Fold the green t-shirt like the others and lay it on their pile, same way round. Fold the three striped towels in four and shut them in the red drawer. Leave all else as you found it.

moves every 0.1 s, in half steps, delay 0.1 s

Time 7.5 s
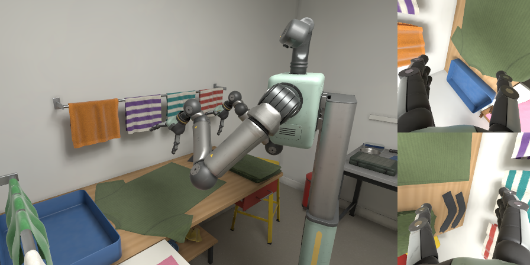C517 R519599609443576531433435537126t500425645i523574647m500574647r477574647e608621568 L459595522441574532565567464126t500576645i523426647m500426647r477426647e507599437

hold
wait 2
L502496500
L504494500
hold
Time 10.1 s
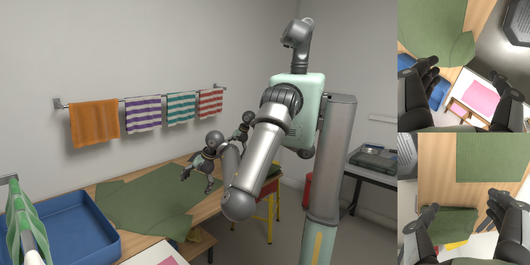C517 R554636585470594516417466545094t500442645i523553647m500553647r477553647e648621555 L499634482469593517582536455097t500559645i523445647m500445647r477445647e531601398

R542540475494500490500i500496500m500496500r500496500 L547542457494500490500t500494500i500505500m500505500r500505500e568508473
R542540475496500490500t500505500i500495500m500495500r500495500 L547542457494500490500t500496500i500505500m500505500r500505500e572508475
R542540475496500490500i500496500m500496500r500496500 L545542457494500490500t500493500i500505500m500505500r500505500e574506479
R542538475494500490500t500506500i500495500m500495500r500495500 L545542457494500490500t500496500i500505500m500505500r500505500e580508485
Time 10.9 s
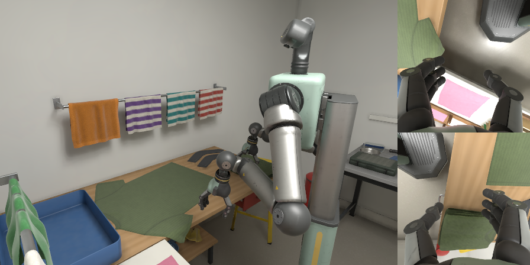C517 R572654574485599508413483547075t500451645i523543646m500543646r477543646e664615547 L519653463485598509586518453075t500549645i523456646m500456646r477456646e566606389

R542540475496500490500t500504500i500495500m500495500r500495500 L545544457494500490500t500493500i500505500m500505500r500505500e608502529
R540540475494500490500t500505500i500495500m500495500r500495500 L545542457494500490500t500496500i500505500m500505500r500505500e604500535
R540540475494500490500t500505500i500496500m500496500r500496500 L543542457492500490500t500496500i500505500m500505500r500505500e601498545
R540538475496500490500t500506500i500495500m500495500r500495500 L543542457492500490500t500495500i500505500m500505500r500505500
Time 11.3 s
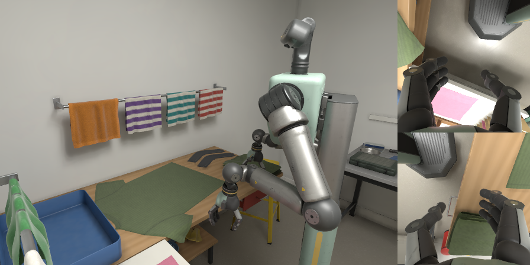C517 R580663568492600504413491548065t500455645i523538646m500538646r477538646e670612543 L529663453492600505587509452064t500543645i523462646m500462646r477462646e590606395

R540540473496500490500t500505500i500495500m500495500r500495500 L543544457494500490500t500495500i500504500m500504500r500505500
R536538476494500490500t500505500 L539542459494498490500t500495500i500503500m500503500e579498577
R522522486496500494500t500505500i500498500m500498500r500498500 L526524476t500495500e553496553
Rt500505500 L510508490t500498500
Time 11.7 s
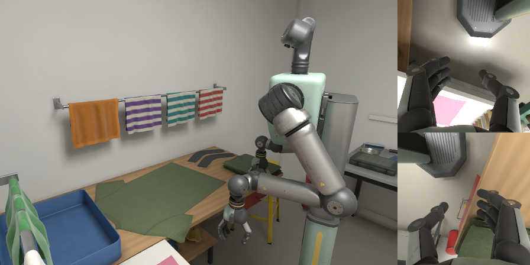C517 R588671562499600500412499548055t500461645i523533647m500533647r477533647e674608539 L538671444500600501588500453055t500539645i523466647m500466647r477466647e609606410

R500500500t500506500i500497500m500497500r500497500 Lt500493499i500504500m500504500r500504500
Rt500509498i500495499m500495499r500495499 L498500500t500498500i500501500m500501500r500501500
Rt500501500i500500501m500500501r500500501 Lt500495500i500503500m500503500r500502500
Ri500502500m500502500r500502500 Lt500501500i500499500m500499500r500498500
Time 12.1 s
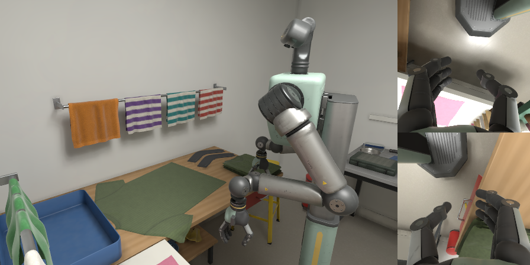C517 R589672562500600500412500548045t500468644i523530646m500530646r477530646e675608538 L538672443500600500588500452048t500534645i523468647m500468647r477469647e612605412

R498500500 L498500502t500501500
hold
L498500502
hold
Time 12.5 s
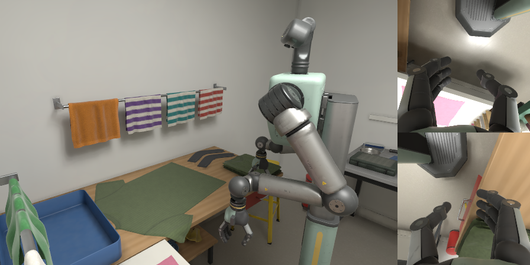C517 R588672562500600500412500548050t500466645i523533647m500533647r477533647e674608538 L538672444500600500588500452049t500535645i523468647m500468647r477467647e611606412

R500500500
hold
B503501499
B511502496
B522504493
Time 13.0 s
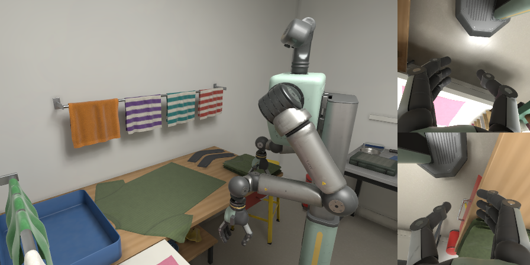C517 R588672562499600500412499548050t500466645i523533646m500533646r477533646e674608538 L538672444500600500588500452050t500535645i523468647m500468647r477467647e611606412

B534507489
B545509486
B553510483
B558511481
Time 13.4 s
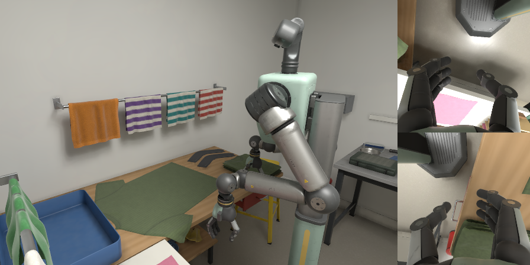C517 R578672567499600500414499551050t500466645i523533646m500533646r477533646e662609541 L523672450499600500586501450050t500535645i523468647m500468647r477467647e595606416

B562511480
B563511480
B561511480
B558511480
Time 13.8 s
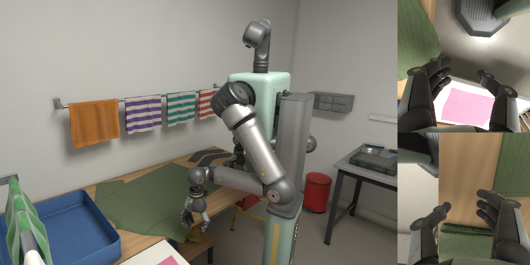C517 R556672578500600500417499556050t500466645i523533646m500533646r477533646e640608546 L495672465500600500583500445050t500535645i523468647m500468647r477467647e565606426

B554510482
B546509485
B537507488
B525505492
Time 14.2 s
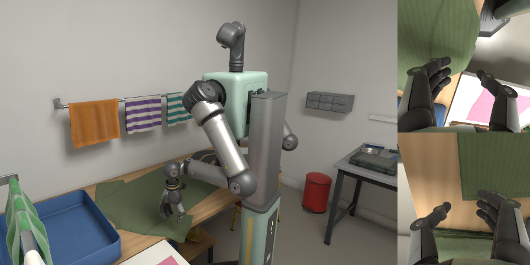C517 R538672589500600500420500560050t500466645i523533646m500533646r477533646e620608552 L470672479500600500580500440050t500535645i523467647m500467647r477467647e538606436

B514503496
hold
hold
hold
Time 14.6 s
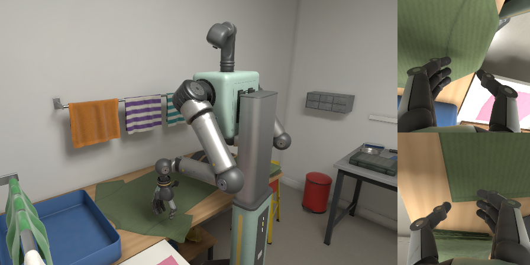C517 R532672592500600500421500562050t500466645i523533646m500533646r477533646e614608555 L463672484500600500579500439050t500535645i523467647m500467647r477467647e531605440

hold
hold
hold
hold
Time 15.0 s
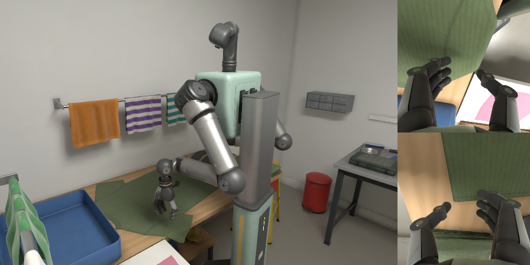C517 R533672592500600500421500561050t500466645i523533646m500533646r477533646e614608554 L464672483500600500579500439050t500535645i523467647m500467647r477467647e531606439

hold
hold
R500514498 L500512498
R500528498 L500528498500500502500
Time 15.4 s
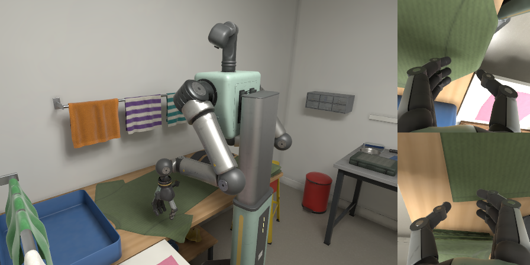C517 R533672592500600500421500562050t500466645i523533646m500533646r477533646e614608555 L464672483500600500579500439050t500535645i523467647m500467647r477467647e531606440

R502532500502500502500 L502532498
R502530500 L504520500
R500518498 L502508500500500500500
hold
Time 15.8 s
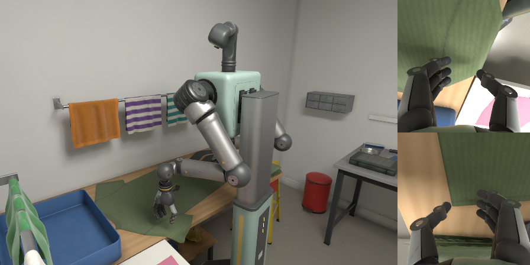C517 R533678592499600501421499562050t500466645i523533646m500533646r477533646e612608551 L464677483499600500579501439050t500535645i523467647m500467647r477467647e540608457

hold
R500498500 L500500498
hold
hold
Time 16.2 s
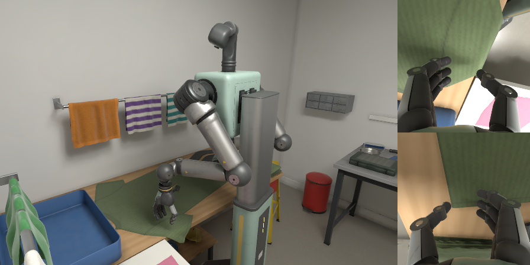C517 R533679591499600501421498561050t500466645i523533646m500533646r477533646e612608551 L464678483499600501579501439050t500535645i523467647m500467647r477467647e540608458

R500504500
R500508500
hold
hold
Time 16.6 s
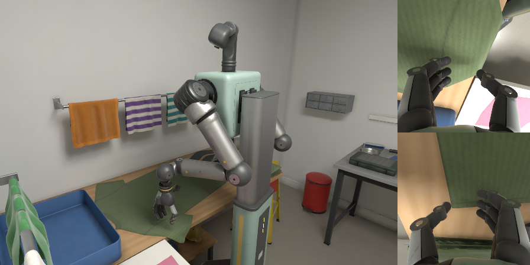C517 R533680591499600501421498561050t500466645i523533646m500533646r477533646e612608550 L464678483499600501579501439050t500535645i523467647m500467647r477467647e540608458

hold
R500500502 L500500502 B500501500
R502500508 L502500508 B499503500
R504500512 L504500514 B498506500
